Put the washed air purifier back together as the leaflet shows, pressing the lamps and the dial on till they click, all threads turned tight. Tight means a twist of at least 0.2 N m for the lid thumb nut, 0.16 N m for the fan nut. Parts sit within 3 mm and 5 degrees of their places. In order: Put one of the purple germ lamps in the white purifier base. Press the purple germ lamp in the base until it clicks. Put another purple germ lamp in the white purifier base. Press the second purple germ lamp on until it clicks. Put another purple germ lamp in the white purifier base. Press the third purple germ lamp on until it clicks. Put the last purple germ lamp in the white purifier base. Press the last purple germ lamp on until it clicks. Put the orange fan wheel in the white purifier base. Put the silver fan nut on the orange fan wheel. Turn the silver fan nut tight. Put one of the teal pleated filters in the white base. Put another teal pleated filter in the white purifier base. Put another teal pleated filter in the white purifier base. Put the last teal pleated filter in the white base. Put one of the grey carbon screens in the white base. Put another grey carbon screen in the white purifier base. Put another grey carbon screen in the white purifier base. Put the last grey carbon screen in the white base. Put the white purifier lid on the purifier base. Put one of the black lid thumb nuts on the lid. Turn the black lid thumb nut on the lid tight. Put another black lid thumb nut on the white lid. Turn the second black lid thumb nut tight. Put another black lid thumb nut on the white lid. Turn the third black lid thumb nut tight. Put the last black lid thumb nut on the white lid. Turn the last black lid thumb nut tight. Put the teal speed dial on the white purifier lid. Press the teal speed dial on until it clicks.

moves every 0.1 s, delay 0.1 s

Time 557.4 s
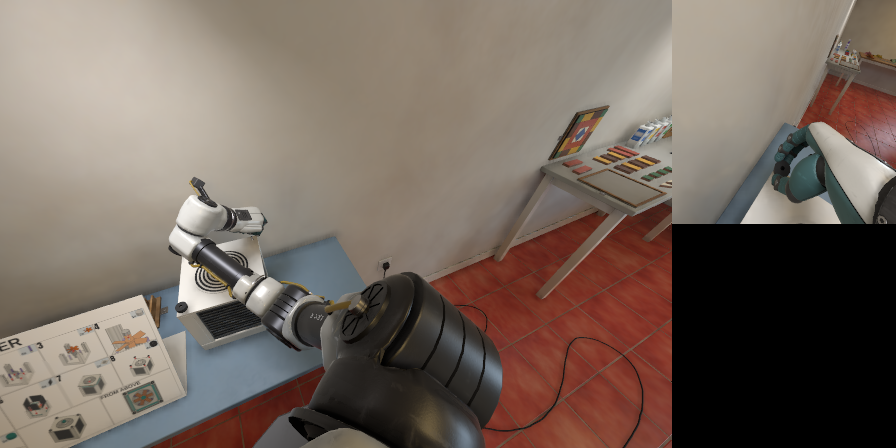C542 R432635394478591536585500553017t514530624i524560625m506563625r490543556l478542551e478617312 E436542

R500503499
R500503498
R500503498
R501504499
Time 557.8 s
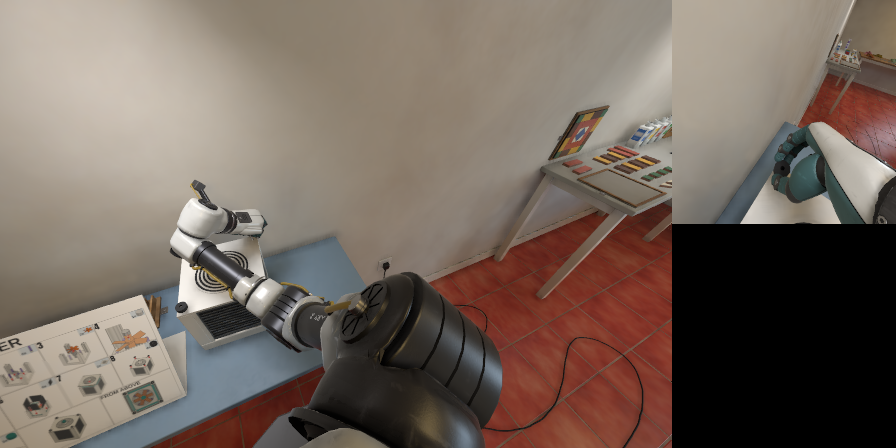C542 R432637394478591536585500553017t515530624i524560625m506563625r490543556l478542551e478617311 E436542

R501504499
R501504498
R500503498
R500503498
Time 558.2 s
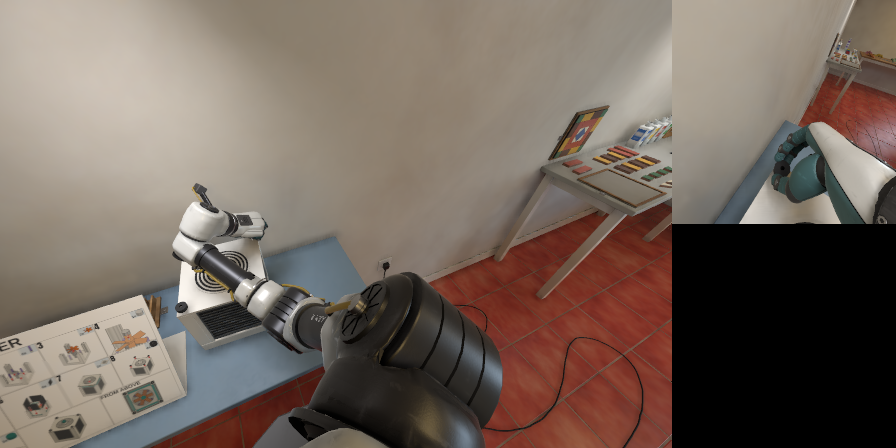C542 R432640394478591536585500553017t515530624i524560625m506563625r490543556l478542551e479618311 E436542

R500503499
R501503499
R501498498
hold
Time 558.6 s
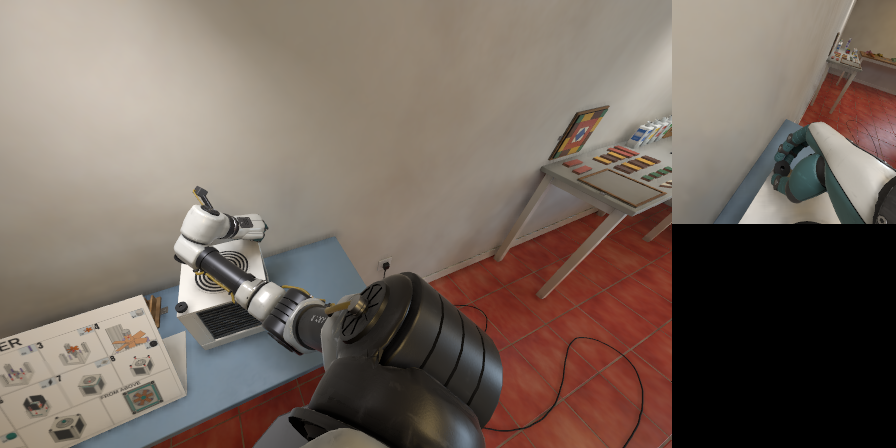C542 R432642394478590536585500553017t515530624i524560625m506563625r490543556l478542551e479618311 E436542

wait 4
Rt501513496i499495498
Rt500506499i499498500m500497499
Rt500499500i500501500m500501500
Rt500497500i500502500m500503500
Rt500496500i500504500m500504500
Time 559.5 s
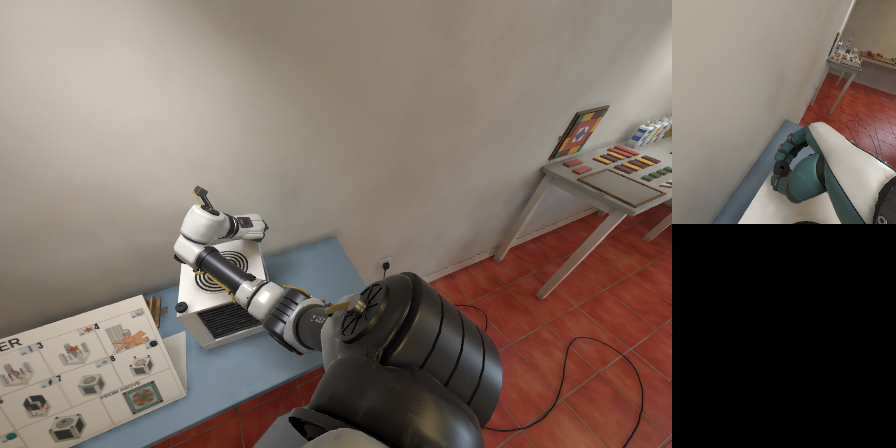C542 R432641394478591536585500553020t515528625i524561625m506564625r490543556l478542551e479618311 E436542

Rt500489500i500514500m500511500r500499502l500499501
Rt500491500m500509500r500500504l500498505
Rt500494500r500499504l500499504
Rt500499500r500497504l501499506
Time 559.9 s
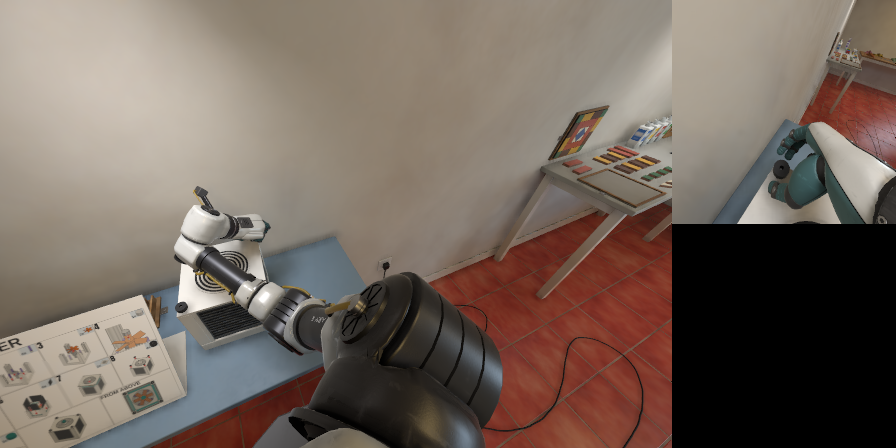C542 R432642394478591536585500553040t515519625i524574625m506574625r490543559l478540554e479618310 E436542

Rr500497504
Rr500499505l501499504
Rl500500502
Rr500500502
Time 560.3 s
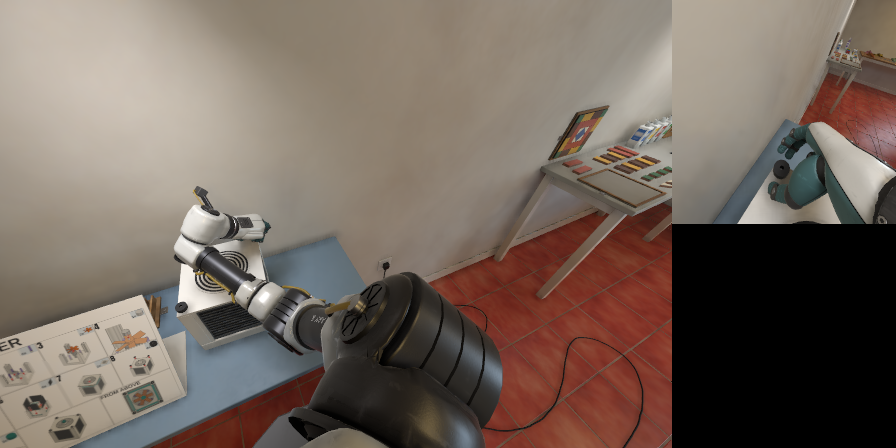C542 R432642394478591536585500553042t515518625i524575625m506575625r490540564l479539559e479618310 E436542

R500493499r500500501
R501485499
R501479499500496500500
R501477499499492499500
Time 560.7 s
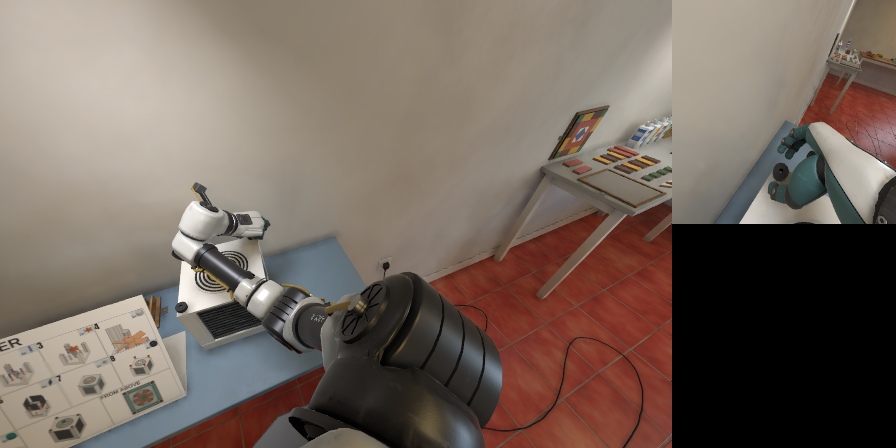C542 R432638394477591536584500554042t515518625i524575625m506575625r490540566l478539559e479618311 E436542

R501480499499487499500
R501485500498483499500
R502491500498481498500
R501493500499481498500
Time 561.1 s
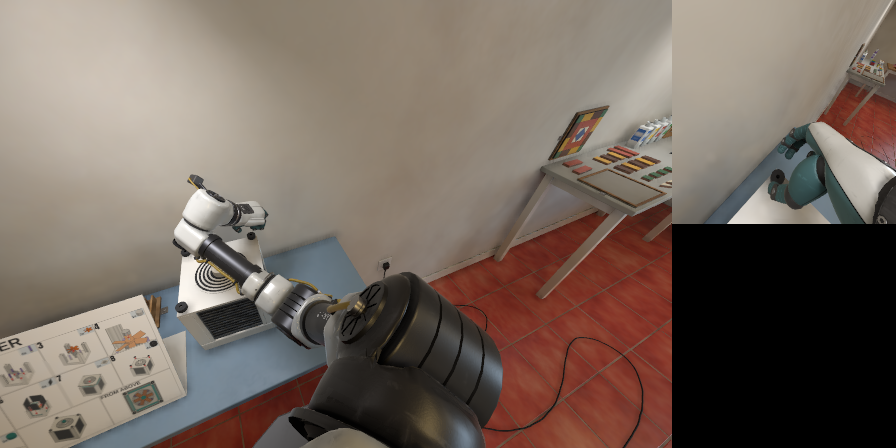C542 R432631394472592528571500570042t515518625i524575625m506575625r490540566l478539559e483618313 E436542

R501495499499481498500
R501496499498481498500
R500497500498481498500
R500497500499481498500
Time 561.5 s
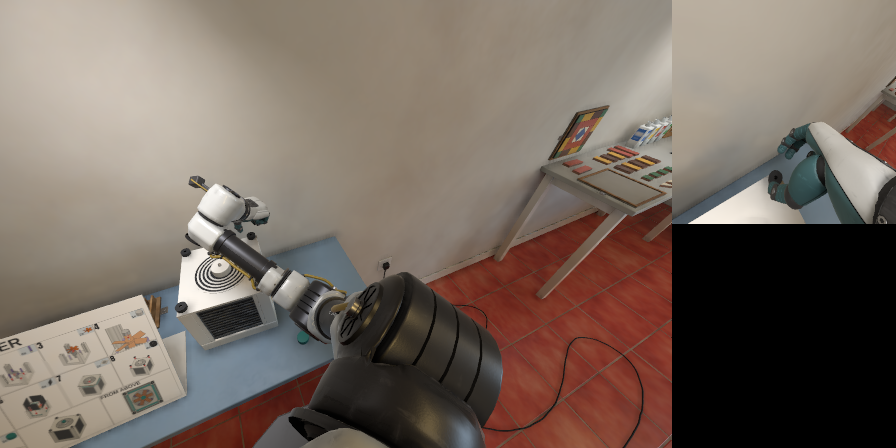C542 R432630394469593517548500588042t515518625i524575625m506575625r490540566l478539559e491620316 E436542

R501497500500481498500
R501497499499481498500
R500497499499481498500
R500497500500481497500
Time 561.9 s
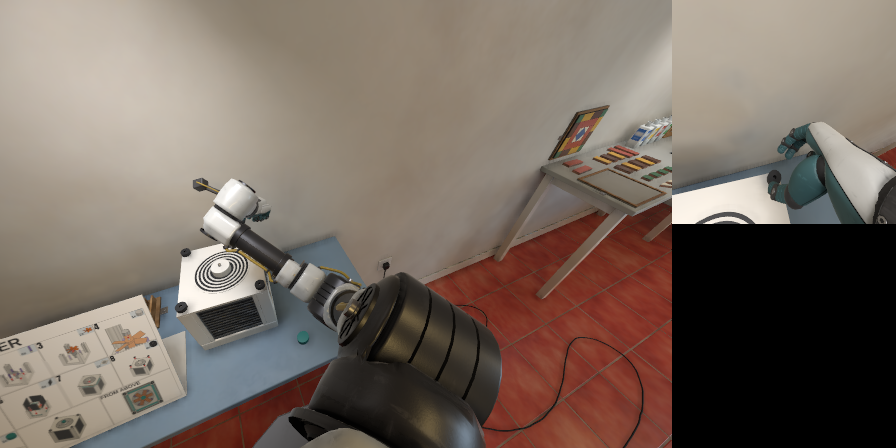C542 R432630394468595506521500598042t515518625i524575625m506575625r490540566l478539559e499619321 E436542

R500498500500481497500
R500497500500481498500
R500497500500481498500
R500497499500481497500
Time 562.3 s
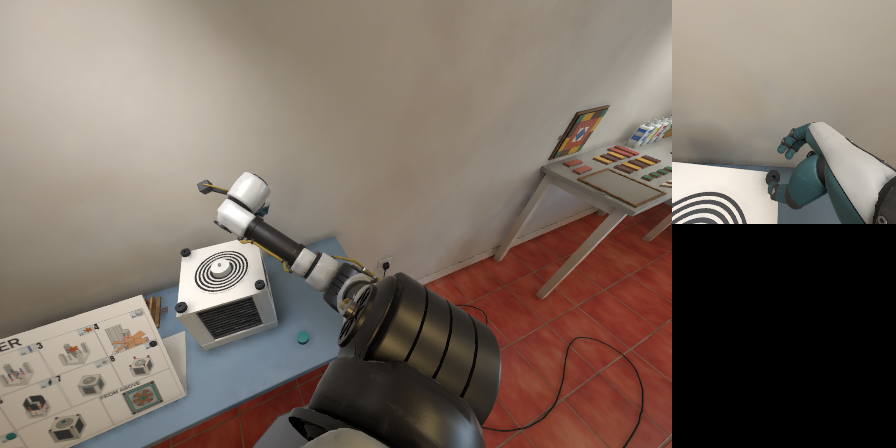C542 R432629394472596498493500600042t515518625i524575625m506575625r490540566l478539559e507616325 E436542

R500497499501481498500
R499497499501481498500
R499498499501481498500
R499497500501481498500
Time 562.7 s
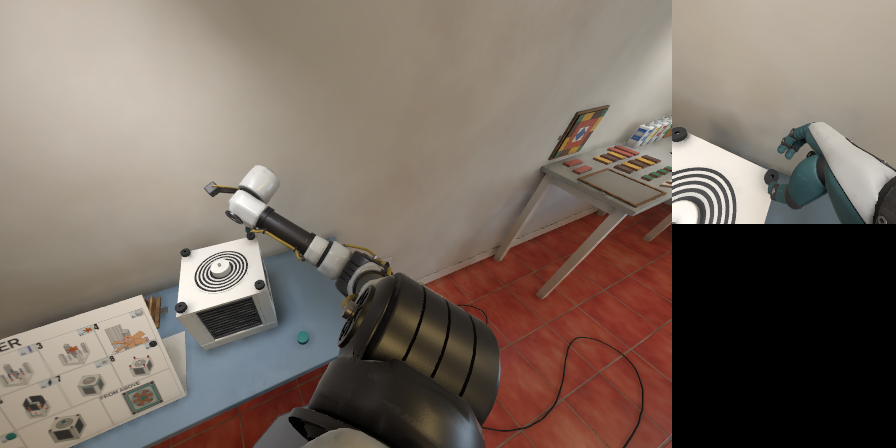C542 R432629394477597491464500593042t515518625i524575625m506575625r490540566l478539559e513612330 E436542

R500498500501481498500
R500497499501481498500
R499497499502481498500
R499497499502481498500
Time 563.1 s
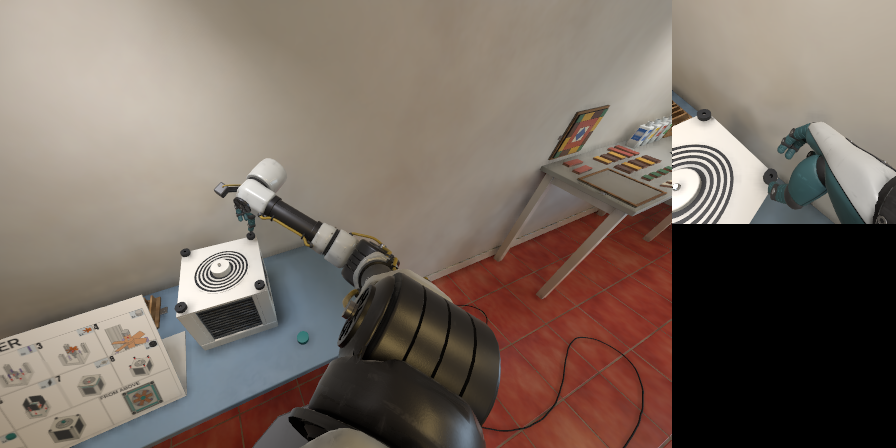C542 R432629394484598487439500579042t515518625i524575625m506575625r490540566l478539559e516607334 E436542

R499498499502481498500
R500497499502481498500
R500498498502481499500
R499497498502481499500
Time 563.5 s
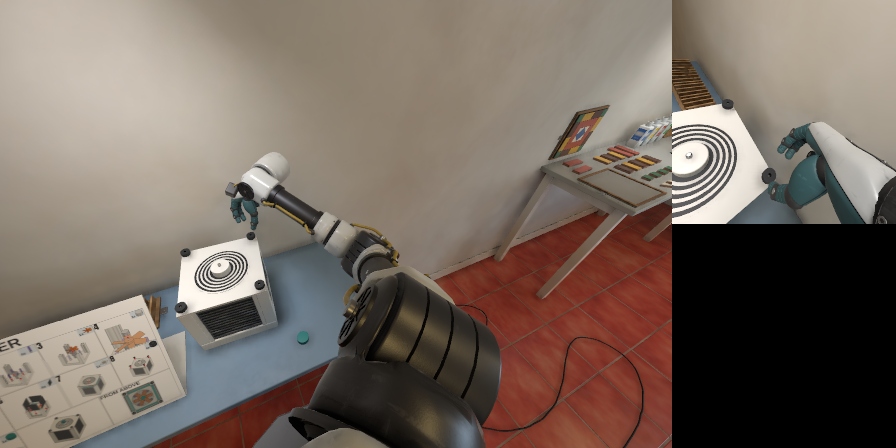C542 R432629394491599486419501559042t515518625i524575625m506575625r490540566l478539559e516604337 E436542

R499497499503481499500
R499497499503481499500
R500498498503481499500
R500498498502481499500
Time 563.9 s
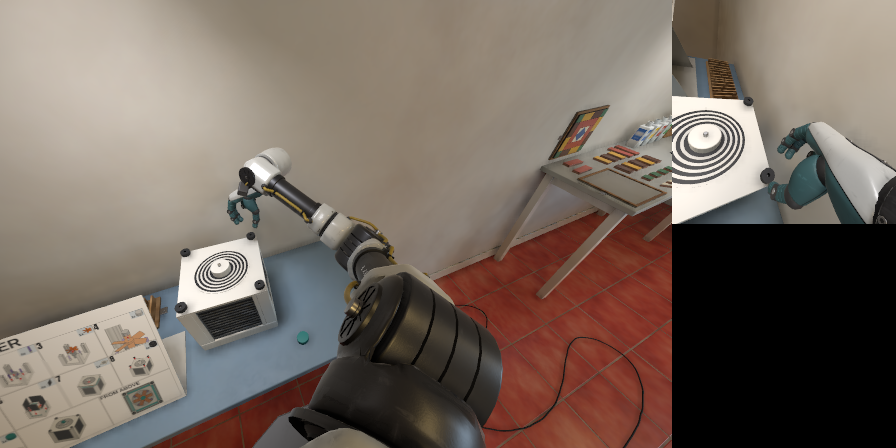C542 R432628394496599488406500534042t515518625i524575625m506575625r490540566l478539559e513601339 E436542

R500498498502481499500
R500497498503481500500
R500497498503481500500
R500498498503480500500
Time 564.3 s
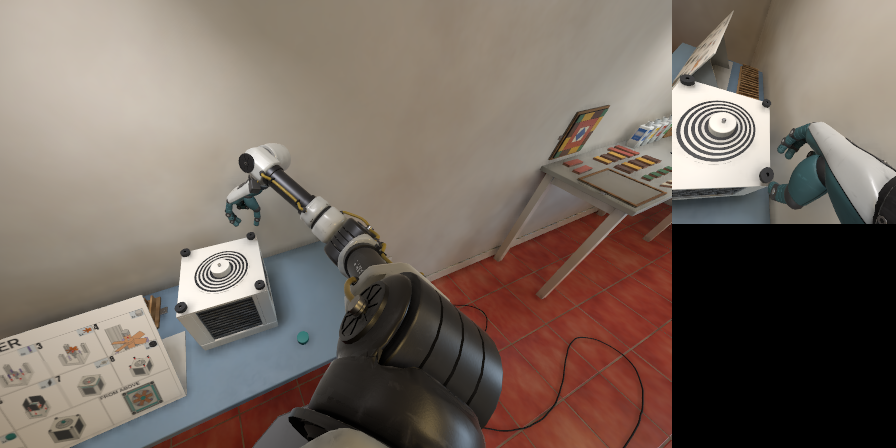C542 R432628394499600491400500505042t515518625i524575625m506575625r490540566l478539559e508599340 E436542

R500498498503481500500
R501498498503481500500
R501499498503481500500
R501500498503481501500
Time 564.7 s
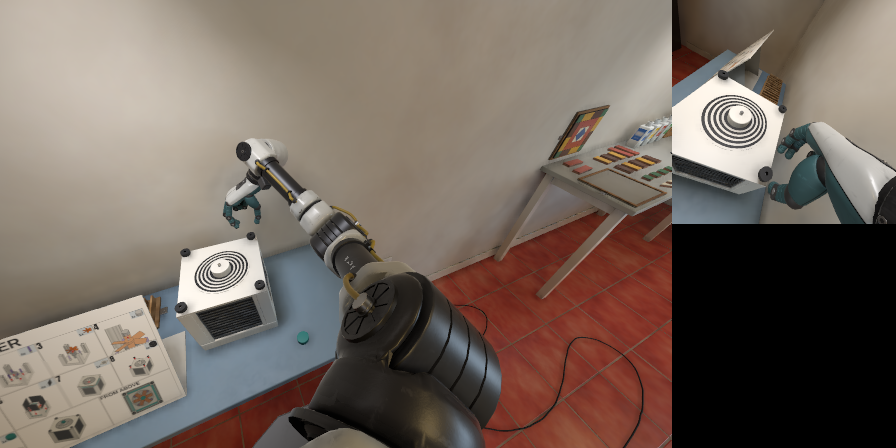C542 R432628394501600495403500476042t515518625i524575625m506575625r490540566l478539559e500596341 E436542

R501502498502481501500
R501504498502483501500
R500504498502487501500
R500503497502491500500
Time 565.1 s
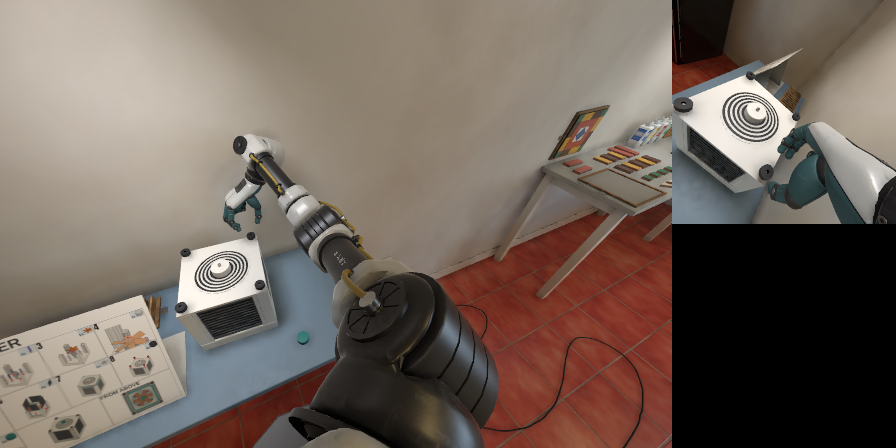C542 R432630394500600499412500452042t515518625i524575625m506575625r490540566l478539559e492591342 E436542

R501501497501495500500
hold
hold
R501498498
hold
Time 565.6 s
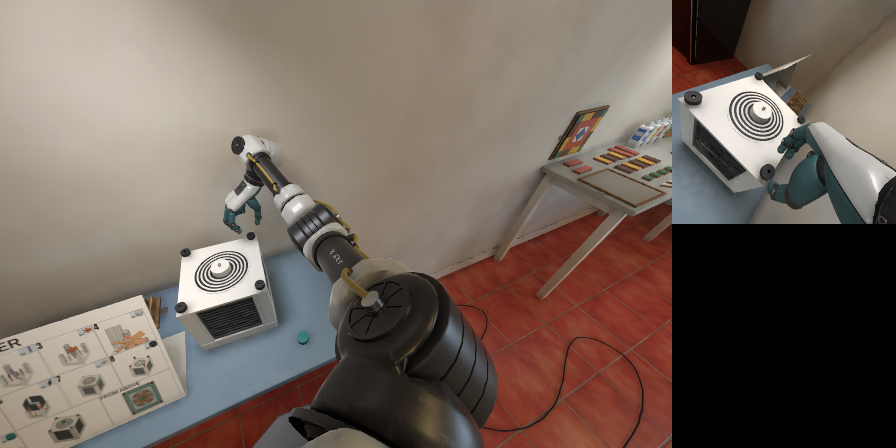C542 R432632394500600500416500446042t515518625i524575625m506575625r490540566l478539559e489590341 E436542

hold
R501502498t500504500i500496500m500497500
R502507498t500505499i499498500m500498500
R502511499t500503500i500497500m500497500
R502512499t500505499i500498500
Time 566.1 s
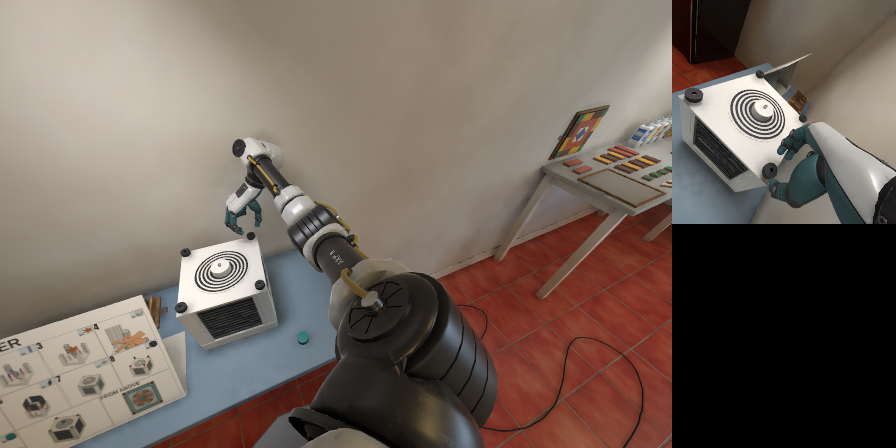C542 R432634394500600500416500446036t515522624i524573625m506573625r490540566l478539559e489590341 E436542

R502513498t500499500i500501500m500500501
R502513498t500499500i500499500m500500501
R501511498m499500500
R501507498i500499500m500500499
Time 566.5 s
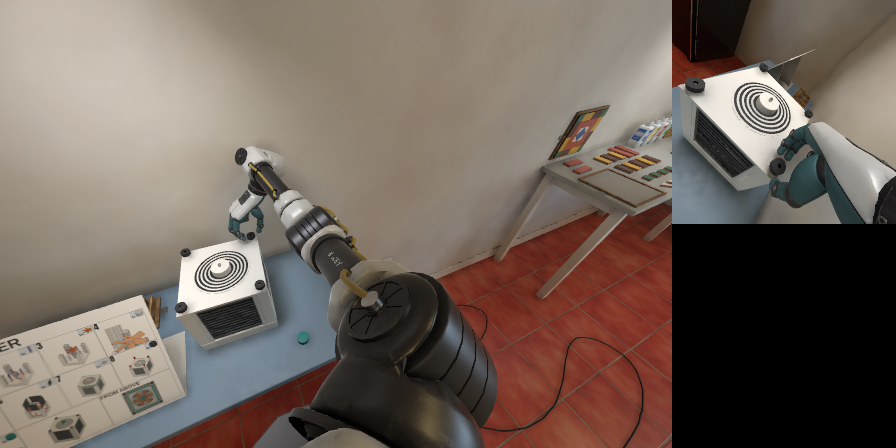C542 R432641394500600500416500446034t515523624i524572625m506572626r490540566l478539559e488591340 E436542

R501502497
R501499497
hold
hold
R501498499500496500500t500502500i500499500m500499500
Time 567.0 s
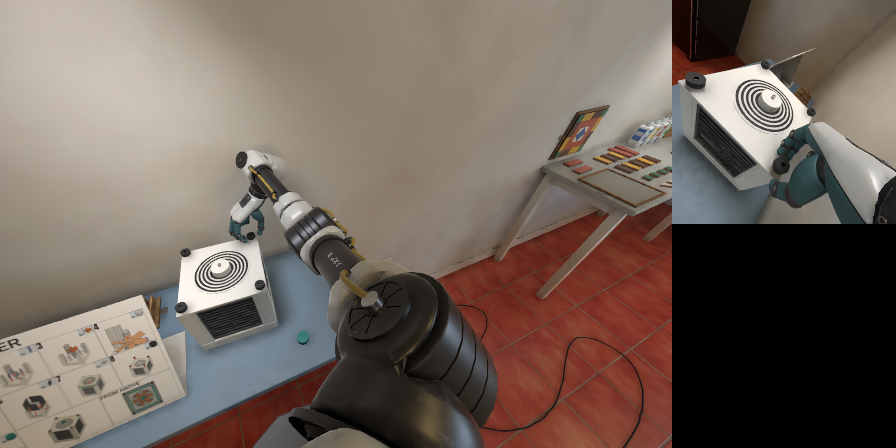C542 R432642394500600500416500446034t515522624i524571625m506572625r490540566l478539559e488591340 E436542

R501498498500493500500t500507499i500497500m500497500r500500499l501500499
R500497497500495500500t500502500i500499500m500499500r500500501l501500500
Rt500507499i499497500m500497500r500500499l500500499
Rt500497500i500501500m500499500r500500501l500500501
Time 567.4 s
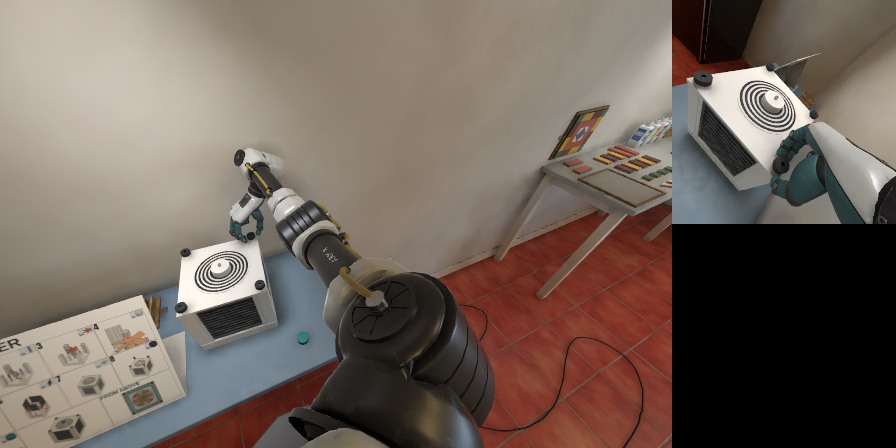C542 R432643395500600499419500441028t515526624i524569625m506570625r490540565l479539559e484587341 E436542

hold
Rt500496501i500501500m500501500
R501498497
R501498496
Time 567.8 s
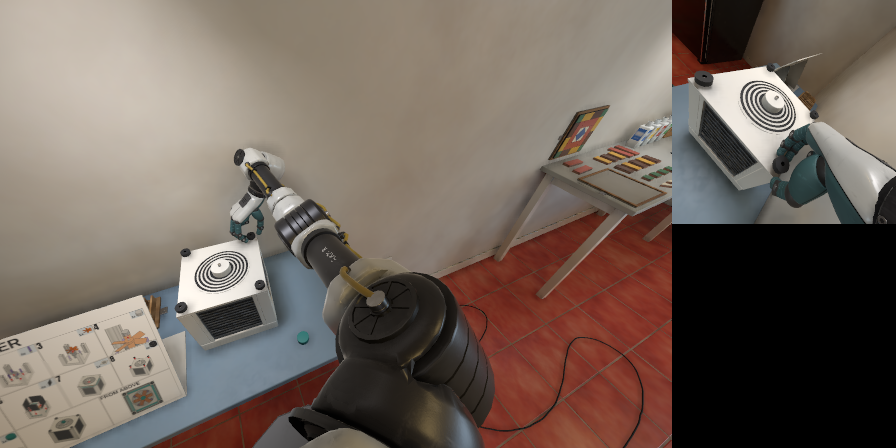C542 R432642395500600499419500441030t515524624i524570625m506569625r490540566l479539560e484587341 E436542

hold
hold
R501497497
hold
hold
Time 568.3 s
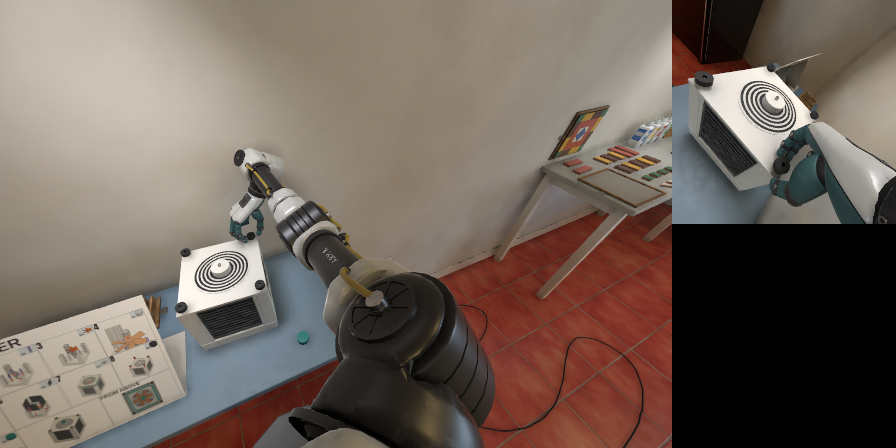C542 R432643394500600499419500441031t515524625i523570625m506570625r490540566l479539560e484588340 E436542

Rt500506500i500496500m500496500
hold
Rt500506500i500496500m500496500
Rt500505500i500496500m500496500
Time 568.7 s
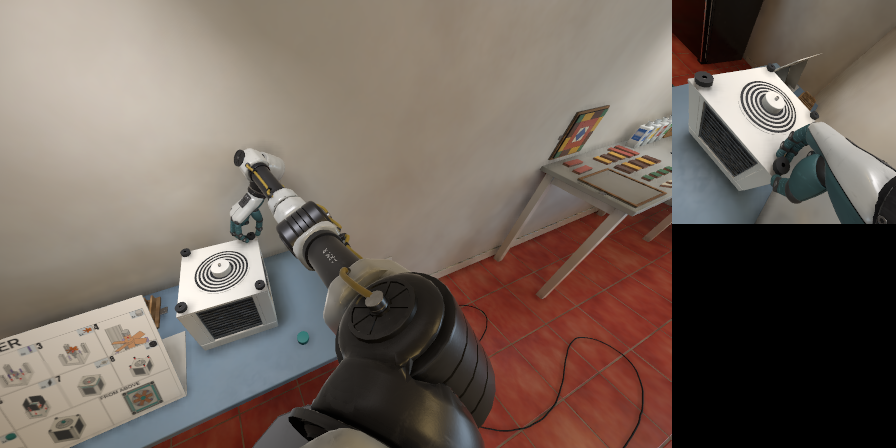C542 R432643394500600499419500441022t515529625i523567625m506567625r490540566l479539560e484588340 E436542

Rt500502500i501500500m500495500
Rt500503499i500499500m500499500
Rt501509497i499496499m500497498r500500498l500500498
Rt501511497i499495499r500500497
Rm500496498r500500497l501500497
Ri500495498m500495498r500500497
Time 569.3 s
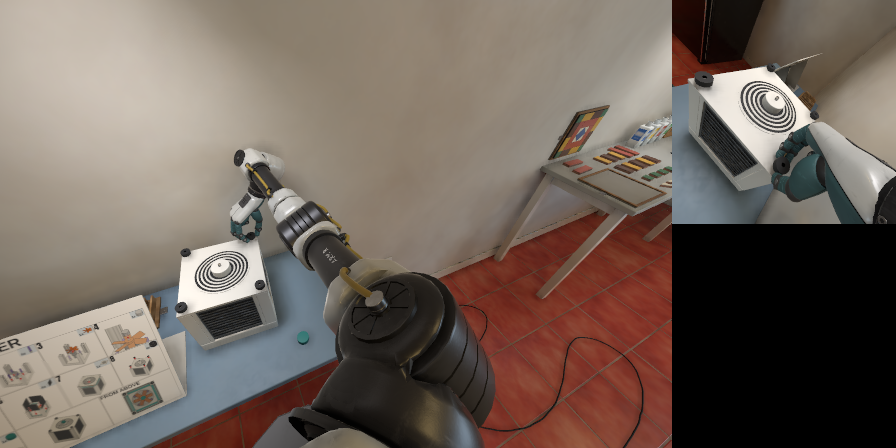C542 R432643394500600499419500441019t515531624i524565625m506565625r490540565l479539558e484588340 E436542

R501498498501505500500t500510497r500500497l501501497
R501498498501514500500r500500497
R502497498500521500500i499495499r500500497l500500498
R501497498500523500500t501512497i499494499m499494498r500500497l500500498
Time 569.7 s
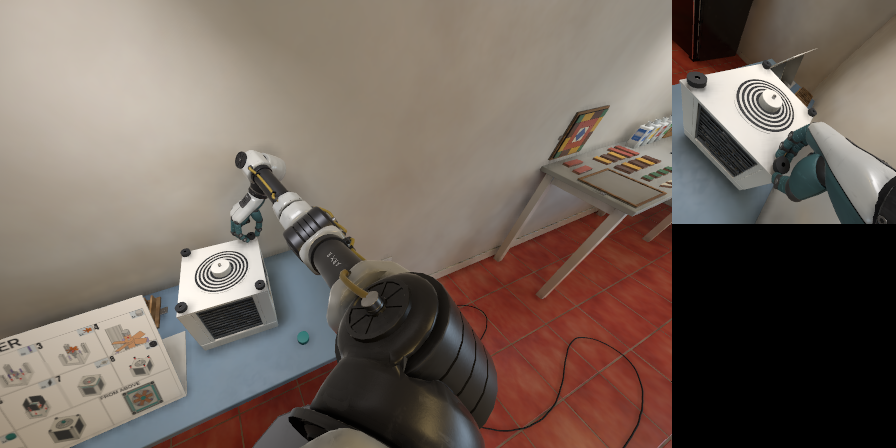C542 R433643394501600500414501449018t515532624i524565625m507565625r490540561l479540555e490593340 E436542

R501498498500526500500t502513497m499492498l500500498
R501498498500533501500t502513496i498493498r500501498l500501498
R500498498500540501500l500501498
R500498499500542500500r500501499
